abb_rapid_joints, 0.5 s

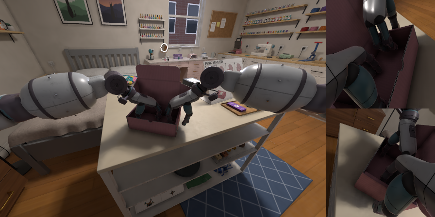R joints 131 48 -87 108 104 -58 -20, 714 -63 841, -1 0 -100, 23 97 0, 40, tips 22 28 153, 30 88 154, 6 88 154. L joints 124 50 -81 109 89 -57 -2, 749 85 824, 2 -2 -100, -49 87 -3, 82, tips 21 -7 153, 30 -109 154, 6 -110 154. Torso joints 218. Base. Head 1 32. Camera 287 2 1184, 85 2 -53, 2 -100 0
T_ROB_R: MoveAbsJ [131.1,48.3,-87.5,108.2,104.5,-58.2,-19.8], vmax, fine, tool0;
T_ROB_R: g_MoveTo 39.7;
T_ROB_R: Set_thumb [21.6,27.9,152.8];
T_ROB_R: Set_index [29.7,87.8,154.0];
T_ROB_R: Set_middle [6.1,88.3,154.0];
T_ROB_L: MoveAbsJ [123.7,50.2,-80.5,109.1,89.3,-57.3,-2.3], vmax, fine, tool0;
T_ROB_L: g_MoveTo 82.0;
T_ROB_L: Set_thumb [21.4,-6.7,153.4];
T_ROB_L: Set_index [29.9,-108.7,154.2];
T_ROB_L: Set_middle [5.7,-109.5,154.2];
Set_torso [218.1];
Set_base [0.0,0.0,0.0];
Set_head [1.1,32.0];

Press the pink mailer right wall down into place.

T_ROB_R: MoveAbsJ [131.1,48.4,-87.4,108.5,104.4,-58.2,-19.7], vmax, fine, tool0;
T_ROB_R: g_MoveTo 33.9;
T_ROB_R: Set_thumb [21.6,31.9,152.8];
T_ROB_R: Set_index [29.7,84.8,154.0];
T_ROB_R: Set_middle [6.1,84.3,154.0];
T_ROB_L: MoveAbsJ [123.9,50.2,-80.2,109.0,89.7,-57.7,-2.3], vmax, fine, tool0;
T_ROB_L: g_MoveTo 77.8;
T_ROB_L: Set_thumb [25.3,-11.0,153.5];
T_ROB_L: Set_index [30.0,-108.3,154.1];
T_ROB_L: Set_middle [5.7,-109.6,154.1];
Set_base [-0.1,0.0,0.0];
Set_head [1.2,32.0];
